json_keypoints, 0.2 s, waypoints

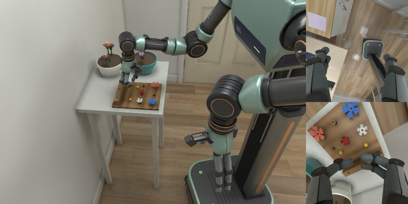R 519 -296 101, 0 0 -100, 71 70 -1, 15, tips 0 -17 128, 12 15 129, -12 15 129. L 372 361 336, 0 0 -100, 0 -100 0, 126, tips 0 75 145, 12 -74 147, -12 -74 147. Base. Camera 586 713 931, -12 -71 -69, -98 19 -2
{"right": {"points": [519.0, -295.2, 221.2, 506.2, -308.0, 101.3, 531.0, -283.6, 101.1], "thumb": [0.0, -16.8, 128.3], "index": [11.5, 15.2, 129.4], "middle": [-11.5, 15.1, 129.4]}, "left": {"points": [371.8, 361.1, 456.4, 371.6, 287.9, 336.4, 371.6, 434.0, 336.3], "thumb": [0.0, 75.1, 145.4], "index": [11.5, -74.1, 146.5], "middle": [-11.5, -74.1, 146.5]}, "base": [0.0, 0.0, 0.000]}

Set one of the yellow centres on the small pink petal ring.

{"right": {"points": [530.7, -271.4, 187.6, 517.7, -286.9, 67.7, 543.4, -256.3, 67.6], "thumb": [0.0, -19.2, 129.7], "index": [11.5, 18.2, 130.8], "middle": [-11.5, 17.8, 130.8]}, "left": {"points": [372.2, 360.9, 456.2, 372.1, 287.7, 336.3, 372.1, 433.8, 336.2]}, "base": [0.3, 0.1, 0.000]}
